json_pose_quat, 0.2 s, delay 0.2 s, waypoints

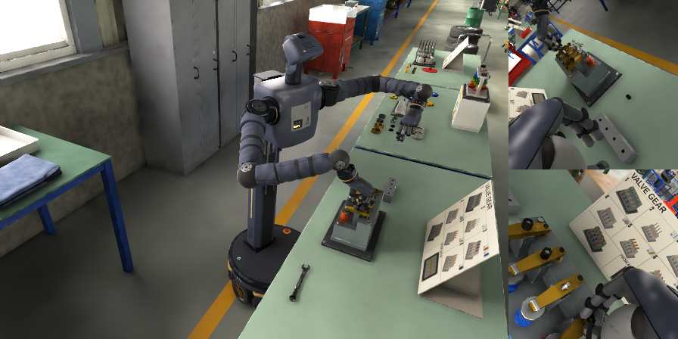R 574 -146 1027, 0 -1 -100, 65 76 -1, 2, tips 11 39 124, 24 53 125, 6 58 125, -10 41 58, -21 40 53. L 419 370 1088, 0 0 -100, -21 98 0, 23, tips 15 -27 124, 24 -66 125, 6 -66 125, -9 -40 66, -21 -39 59. Base. Camera 1140 -1125 1823, -65 55 -53, 63 77 3
{"right": {"position": [0.574, -0.146, 1.027], "rotation": [0.000, -0.348, -0.937, 0.004], "gripper": 0.002, "thumb": [0.011, 0.039, 0.124], "index": [0.024, 0.053, 0.125], "middle": [0.006, 0.058, 0.125], "ring": [-0.010, 0.041, 0.058], "little": [-0.021, 0.040, 0.053]}, "left": {"position": [0.419, 0.370, 1.088], "rotation": [0.001, -0.106, 0.994, 0.000], "gripper": 0.023, "thumb": [0.015, -0.027, 0.124], "index": [0.024, -0.066, 0.125], "middle": [0.006, -0.066, 0.125], "ring": [-0.009, -0.040, 0.066], "little": [-0.021, -0.039, 0.059]}, "base": [0.000, 0.000, 0.000]}

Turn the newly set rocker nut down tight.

{"right": {"position": [0.575, -0.143, 1.028], "rotation": [0.000, -0.669, -0.743, 0.000], "gripper": 0.000, "thumb": [0.021, 0.054, 0.119], "index": [0.022, 0.049, 0.123], "middle": [0.006, 0.048, 0.120], "ring": [-0.010, 0.041, 0.057], "little": [-0.021, 0.041, 0.052]}, "left": {"position": [0.420, 0.370, 1.088], "rotation": [0.000, -0.099, 0.995, 0.001], "gripper": 0.024, "index": [0.024, -0.067, 0.126]}}
